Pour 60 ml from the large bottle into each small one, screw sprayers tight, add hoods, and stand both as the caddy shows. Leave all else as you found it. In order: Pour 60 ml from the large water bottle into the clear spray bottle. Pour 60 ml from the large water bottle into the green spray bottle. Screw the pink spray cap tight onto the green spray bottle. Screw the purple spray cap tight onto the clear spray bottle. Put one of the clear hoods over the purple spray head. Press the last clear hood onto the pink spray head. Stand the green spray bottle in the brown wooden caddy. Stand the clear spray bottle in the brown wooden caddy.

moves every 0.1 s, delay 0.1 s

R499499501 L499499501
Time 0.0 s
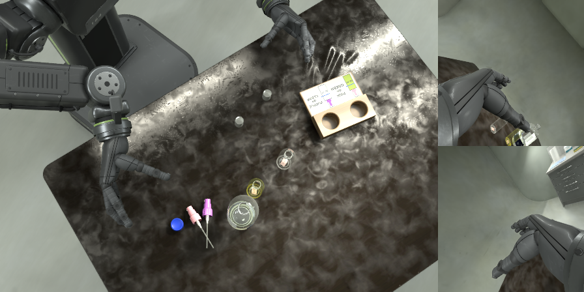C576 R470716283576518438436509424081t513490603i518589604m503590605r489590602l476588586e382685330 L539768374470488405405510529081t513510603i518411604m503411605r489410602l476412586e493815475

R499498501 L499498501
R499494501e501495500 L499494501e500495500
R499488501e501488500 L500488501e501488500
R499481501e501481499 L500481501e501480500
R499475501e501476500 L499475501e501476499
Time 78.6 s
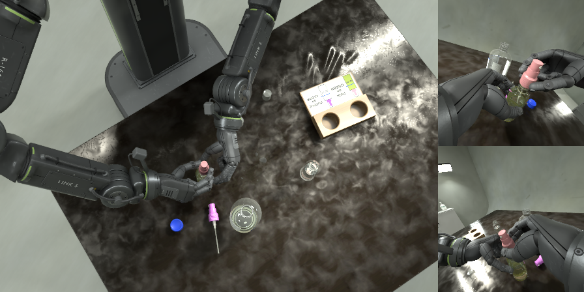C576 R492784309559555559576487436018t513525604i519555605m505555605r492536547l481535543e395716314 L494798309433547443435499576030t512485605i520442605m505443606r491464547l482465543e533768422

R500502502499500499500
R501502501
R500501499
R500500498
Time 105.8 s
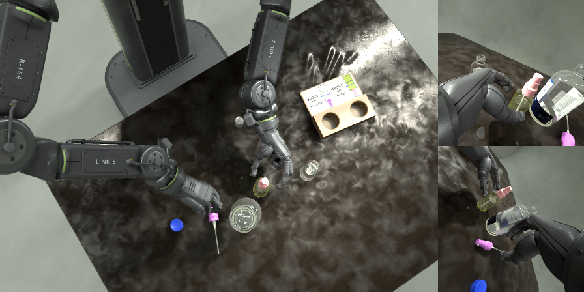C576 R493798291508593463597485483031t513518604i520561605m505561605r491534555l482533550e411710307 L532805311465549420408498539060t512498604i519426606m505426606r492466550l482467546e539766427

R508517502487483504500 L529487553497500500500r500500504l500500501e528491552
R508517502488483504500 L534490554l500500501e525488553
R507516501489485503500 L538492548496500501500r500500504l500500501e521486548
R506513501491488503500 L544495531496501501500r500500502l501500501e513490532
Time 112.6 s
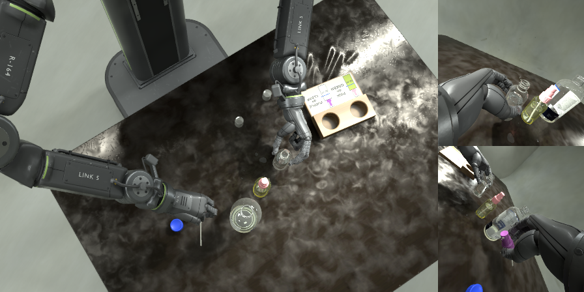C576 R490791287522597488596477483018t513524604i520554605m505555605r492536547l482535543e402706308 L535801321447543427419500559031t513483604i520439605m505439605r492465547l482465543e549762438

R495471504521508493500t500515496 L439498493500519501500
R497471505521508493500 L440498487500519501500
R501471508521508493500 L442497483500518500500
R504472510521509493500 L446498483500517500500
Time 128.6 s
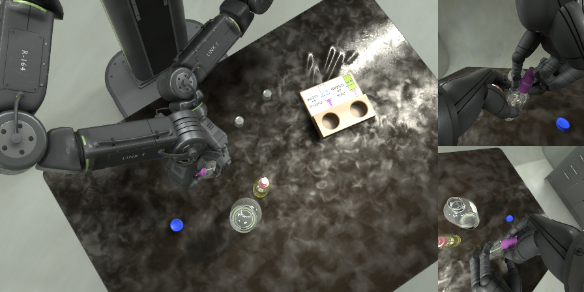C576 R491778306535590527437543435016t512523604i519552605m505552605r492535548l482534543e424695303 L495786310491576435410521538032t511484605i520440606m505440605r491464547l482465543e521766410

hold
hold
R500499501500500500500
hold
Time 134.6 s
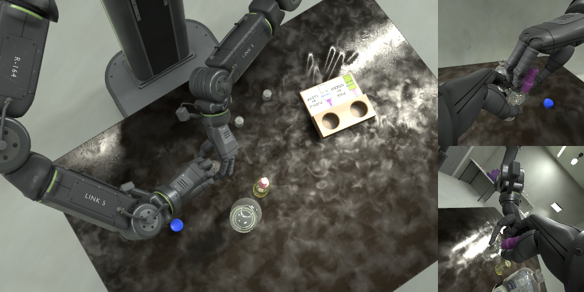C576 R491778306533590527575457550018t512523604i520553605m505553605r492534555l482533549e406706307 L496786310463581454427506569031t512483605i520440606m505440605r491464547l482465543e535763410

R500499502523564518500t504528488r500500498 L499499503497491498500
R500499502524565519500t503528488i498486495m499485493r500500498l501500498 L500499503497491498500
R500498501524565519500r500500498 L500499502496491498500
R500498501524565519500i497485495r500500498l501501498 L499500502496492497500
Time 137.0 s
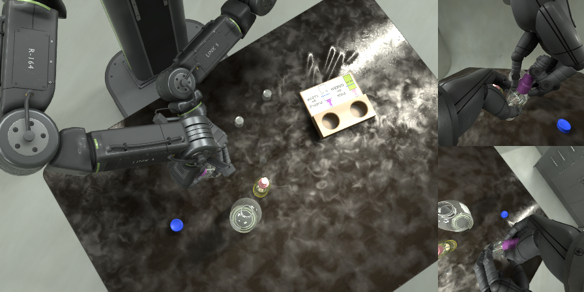C576 R491778306534590527433543440018t507522604i521551605m504555606r492536547l482535543e426694303 L495786310491576435410522538031t512484604i520441606m505440605r491464547l482465543e522765409

Rt500499499m499502499
Rt500498500i500503500m500503500
Rt502492500i500509500m500508500r500499503l500499503
Rt504488500i500517499m501513500
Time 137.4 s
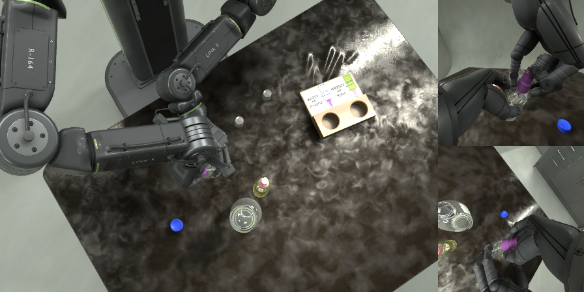C576 R491778306534590527433543440029t508518604i521558605m504560606r492535548l482535544e426694303 L495786310491576435410522538031t514484605i519440606m505441605r491464547l482465543e522765409

Rt504486500i499518500m501515500r500498504l500498505
Rt503490500i499512500r500499504l500500503 Lt502468489m500514494
Rm501505500
Rt501498500i500501500r500500503l500500501
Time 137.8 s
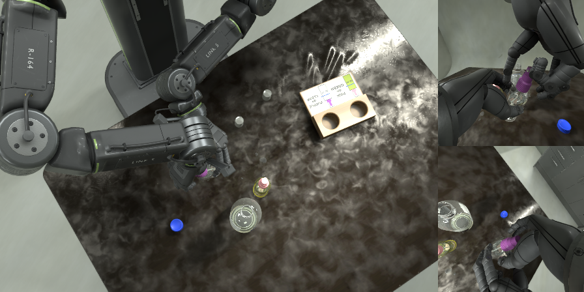C576 R491778306534590527433543440054t512506604i520573605m505573606r492534553l482534548e426694303 L495786310491576435410522538031t513484605i519440606m506441605r491464547l482465543e522765409

Rl500500501
Rr500500502l501499502
hold
hold
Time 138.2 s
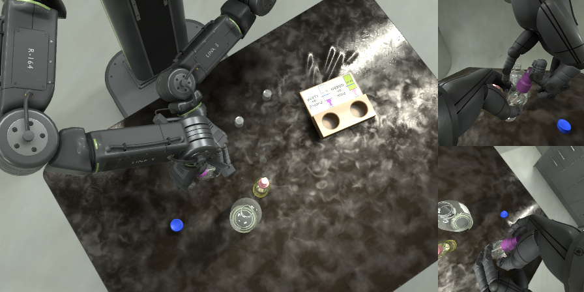C576 R491778306534590527433543440055t512506604i520573605m505573606r492534555l482533550e426694303 L495786310491576435410522538031t513484604i519440606m506441605r491464547l482465543e522765409

R499496501499498499500e500495499
R497491499498495498500
R494484497496491497500
R492477495495487496500
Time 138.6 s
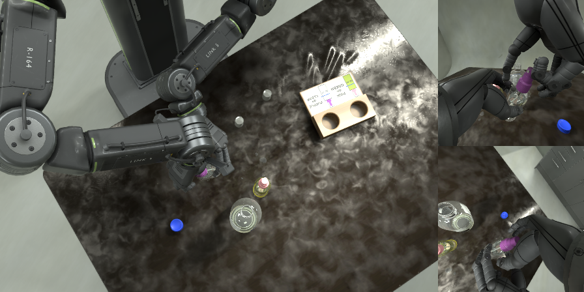C576 R490776306534590527436543436055t512506604i520573605m505573606r492534555l482533550e424692303 L495786310491576435410522538031t513484604i519440606m506441605r491464547l482465543e522765409

R491475497494483496500 L504500503499501501500
R493477501493480496500 L513502506499502503500e505504515
R497485508493479496500 L526506511498504505500e515506526
R502494515493478496500 L539510517497506508500e529505534
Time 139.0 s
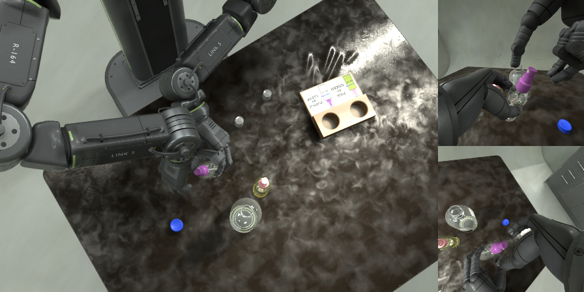C576 R487768305533590527454541421055t512506604i520573605m505573606r492534555l482533550e416688304 L498787311488575435410520539031t513484604i519440606m506441605r491464547l482465543e524766413

R505501520493477497500 L548512520496508509500t502468489m499514495e545501538
R507505524493477498500 L554513523495509511500e553496540
R507507525493477498500 L558514522495509511500e556490540
R507508526493477498500 L558515521495509512500e554485537
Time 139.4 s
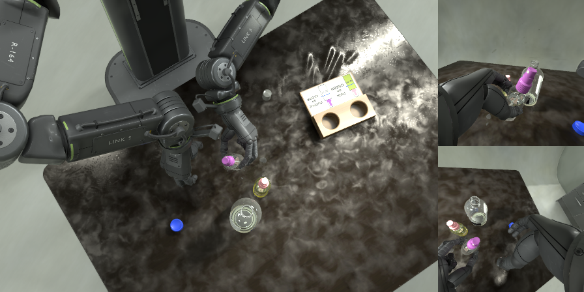C576 R490770313528592528480534408055t512506604i520573605m505573606r492534555l482533550e417689304 L517792319471568433413510548031t512484604i519440606m505440605r491464547l482465543e540766426

R506508526493476498500 L559515516495509512500e551480530
R507508526493476497500 L559516510495510512500e547478522
R506508526493476497500 L560517503495510512500e541477511
R506508526493477497500 L560517496495510512500e536478500
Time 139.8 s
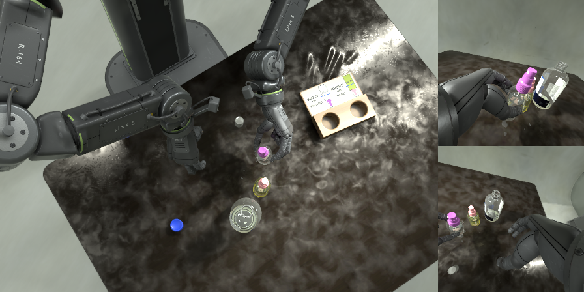C576 R491773320523593527504527404055t512506604i520573605m505573606r492534555l482533550e420690303 L534797321456561434418502557031t512484604i519440606m505440605r491464547l482465543e556759434

R506507526493477498500 L558517491495509511500e531478490
R506507526493477498500 L556516489495509511500e527479482
R506507526493477498500 L548513490496508509500
R506508526493477498500e506518500 L539510492497506507500
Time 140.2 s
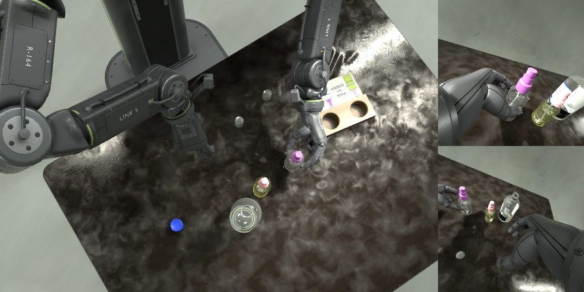C576 R494776330518595524534517407055t512506604i520573605m505573606r492534555l482533550e424693303 L553803317441550437425495566031t511484604i519440606m505440605r491464547l482465543e565752430

R507508526493477498500e507518500 L525505495498504505500
R507508526493477498500e511516501 L513502498
R510510527493476498500e515515501
R515513528493476498500e517521502
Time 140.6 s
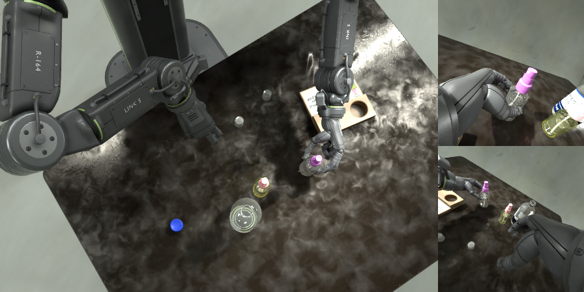C576 R496778337514597521555510417055t512506604i520573605m505573606r492534555l482533550e427698303 L558804316437547438427493568031t511484604i519440606m505440605r491464547l482465543e568750426

R523516529493477499500
R530520529493477500500
R536523531493477501500
R541526532492477501500e557516515 L500500501
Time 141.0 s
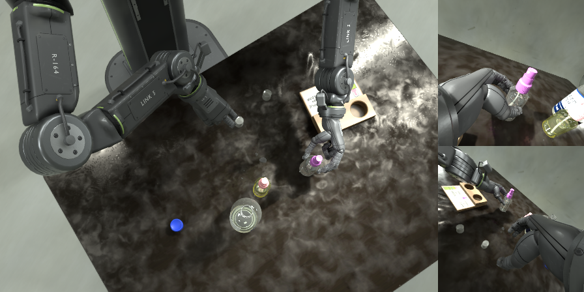C576 R505785346508598516575504434055t512506604i520573605m505573606r492534555l482533550e439706305 L558804316437547438427493568031t511484604i519440606m505440605r491464547l482465543e568750426

R544527533492477501500e560515520
R545528533491477502500e554520523
R545528533492477502500e541530525
R545527533492477502500e530540527
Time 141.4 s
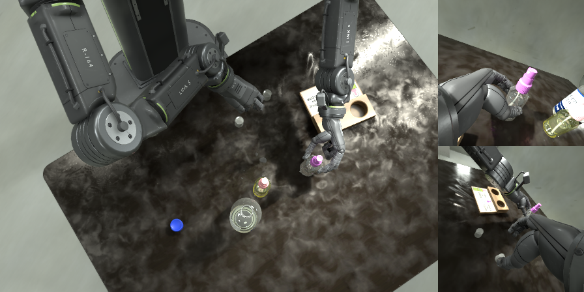C576 R520794357502600508590501456054t512506604i520573605m505573606r492534555l482533550e457712312 L559804316437547438427493568031t511484604i519440606m505440605r491464547l482465543e568750426

R540529529493480501500e520545528
R531534523494484500500e510547527
R520531515496490500500e502539522
R509521508e499525513
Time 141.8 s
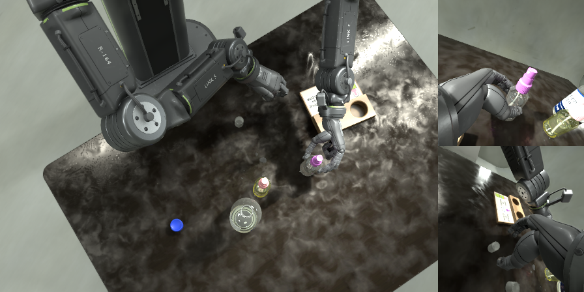C576 R532805365500600501597501475054t512506604i520573605m505573606r492534555l482533550e463727321 L559804316437547438427493568031t511484604i519440606m505440605r491464547l482465543e568750426

Re498512506
R499502500
hold
hold
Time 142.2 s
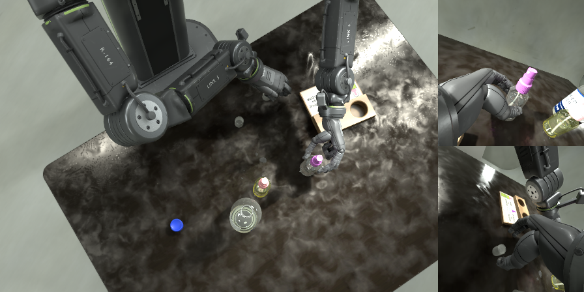C576 R533807365500600500597500477054t512506604i520573605m505573606r492534555l482533550e462730322 L559804316437547438427493568031t511484604i519440606m505440605r491464547l482465543e568750426

hold
hold
R498499500500499500500 L498498500
R498499499 L497498500
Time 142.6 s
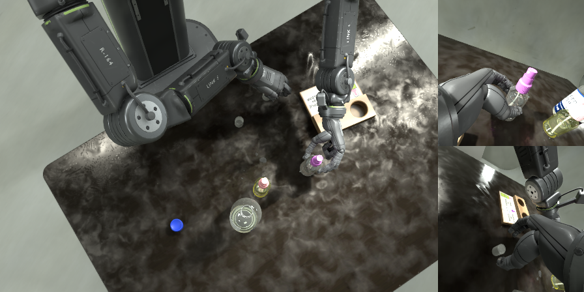C576 R533807365500600500597500477054t512506604i520573605m505573606r492534555l482533550e462730322 L558804316437547438427493568031t511484604i519440606m505440605r491464547l482465543e568750426

L497498500
hold
hold
hold
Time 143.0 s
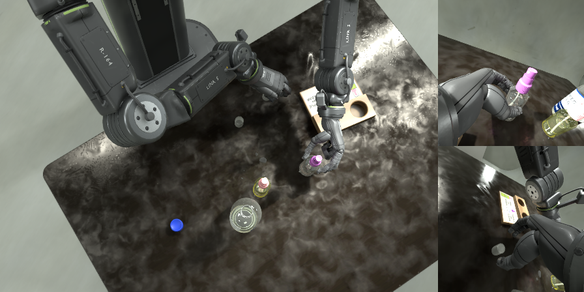C576 R533807365500600500597500478054t512506604i520573605m505573606r492534555l482533550e462729322 L558804316437547438427493568031t511484604i519440606m505440605r491464547l482465543e568750426

R499505500t501506500i500494500m500495499 L498502500499500496500t503471491i499515496
R499511499e494512504 L498505500499500493500t503474493i499513497m500512496
R499516499t500506500m500495500e490520507 L498508501t503477494i499511497m500511496
R499518499t500505500i500495500m500495500e487524509 L498508501t502479495m500510497
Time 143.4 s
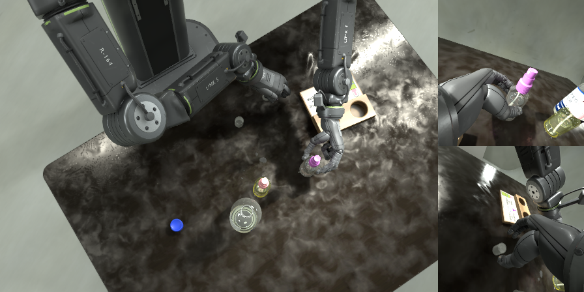C576 R533811365500600500597500478043t513512604i520567605m505568605r492534555l482533550e461732323 L558806316440550437427498568032t512484604i520440606m506440606r491464547l482465543e566752427

R498518499t500504500i500495500e488522510 L499507501t502480496i498510498m499509497
R498516499t500504500i500495500m500495500e490518509 L499505500500500499500t502481496i499509498
R498513499t500504500i500495500m500495500 Lt502481496m499508497
R499509501i500496500 L498502500t502482496m500508497
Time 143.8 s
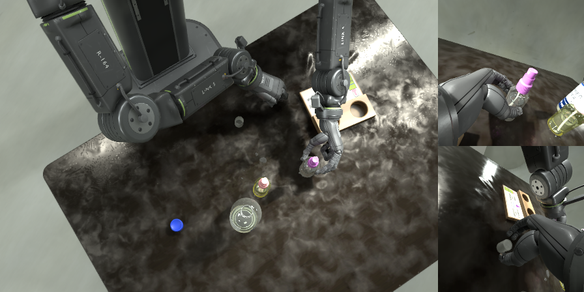C576 R533816364500600500597500477034t513516604i520562605m505563605r492534555l482533550e457739326 L558808316441550437427498568032t511485605i520440606m505440606r491464547l482465543e564753426

R499506501t500503500i500496500m500495500 Li499508498
Rt500503500i500496500m500496500 Lt502483497
Rt500503500i500496500m500496500 L499500501
Rt500504500i500496500m500495500
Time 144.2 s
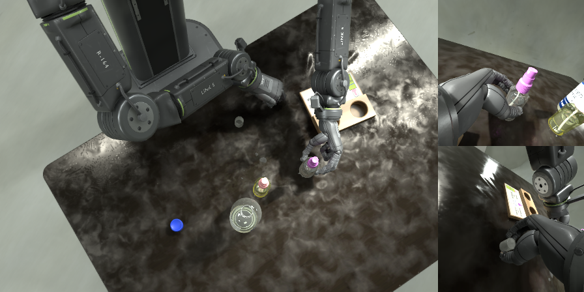C576 R533817364500600500597500478025t513519604i520556605m505557605r492534555l482533550e457740327 L558808316441550437427498568032t512485605i520440606m506440605r491464547l482465543e564753426

Ri500496500
R499499500t500504500i500496500m500495500
Rt500504500i500496500m500495500
R499498500t500501500i500495500m500495500
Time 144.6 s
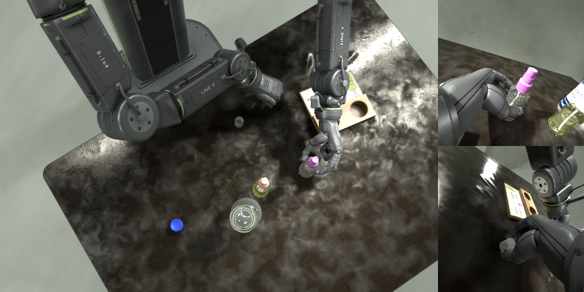C576 R533817364500600500597500478018t513522604i520553605m505553605r492534555l482533550e457740327 L558808316441550437427498568032t512485605i520440606m506440605r491464547l482465543e564753426

R499495500i500499500m500499500
R499490500t500507498i499498499m500498498
R499482499t501513497i499497499m500497498r500500498l500500498
R499474497t501515496i499495498m500495497
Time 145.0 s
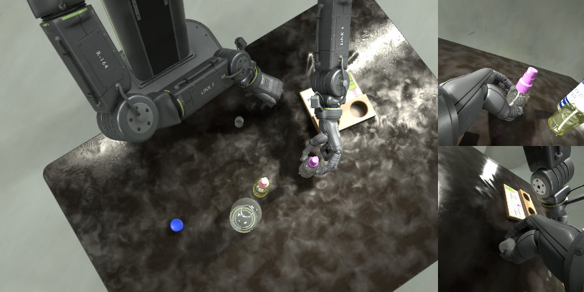C576 R533815364500600500597500477017t513523604i520552605m505552605r492534555l482533550e457739326 L558808316441550437427498568032t512485605i520440606m506440605r491464547l482465543e564753426

R500465493500499500500t501513497i499494498r500500497
R501457488500498500500t501513497i499492498m500493498l501500498e500471479
R501450482500497500500m500493498r500500498e499463475
R502445478500496500500i499493498r500500498l500500498e497457474
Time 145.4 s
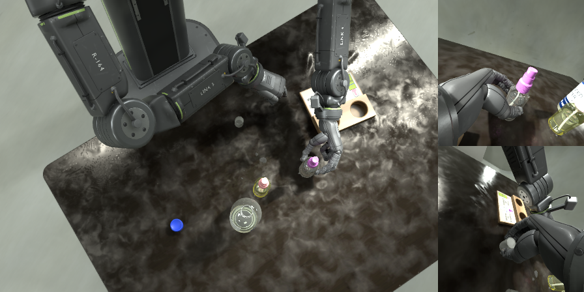C576 R533802361500600500598500479015t513524604i520551606m505552605r492534552l483533547e456731319 L558808316441550437427498568032t512485605i520440606m506440605r491464547l482465543e564753426

R502443476500496500500e495455475
R504444475500495500500r500500498l500500498e494455478
R507451472500495500500e495457482
R512461467500495500500r499500498l500501498
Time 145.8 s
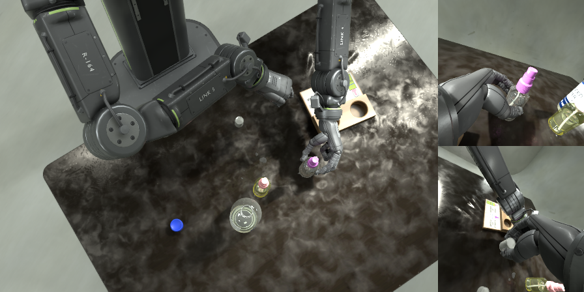C576 R535783352500600500599500484015t513523604i520551605m506551605r492534550l482533545e454716312 L558808316441550437427498568032t513485605i520440606m506440605r491464547l482465543e564753426

R519475462500496500500 Lt500483496m500507498
R526487457500496500500
R531498454500496500500r500501499l500501499
R534505451500496500500e520488506
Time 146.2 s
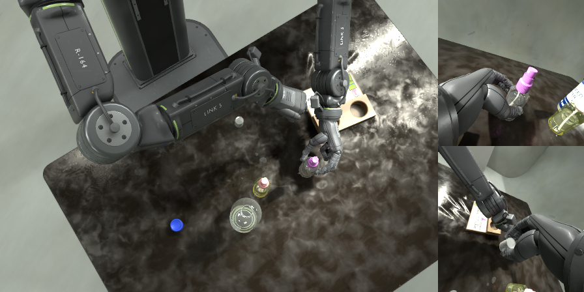C576 R542778339499600500599501489015t513523604i520551605m506551605r491534548l482534544e455708310 L558808316441550437427498568032t512485605i520440606m506440605r491464547l482465543e563753426

R534509449500496500500e523491509
R532512449500496499500e523497511
R527512454499496499500t502514496r500501499
R521512462499497499500
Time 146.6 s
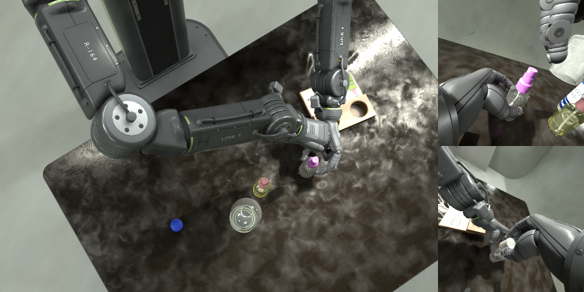C576 R554782320499600501600501495015t513523604i520551605m506551605r492535547l482535543e463706313 L558808316441550437427498568032t512485605i520440606m506440605r491464547l482465543e564753426

R512508476
hold
R500502497
hold
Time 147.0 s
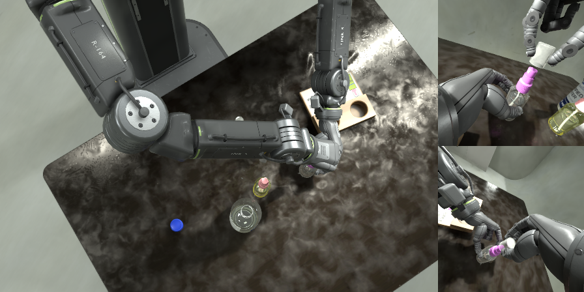C576 R557783316500600500600500496015t513523604i520551605m506551605r492535547l482535543e466708315 L558808316441550437427498568032t512485605i520440606m506440605r491464547l482465543e564753426

hold
hold
hold
hold
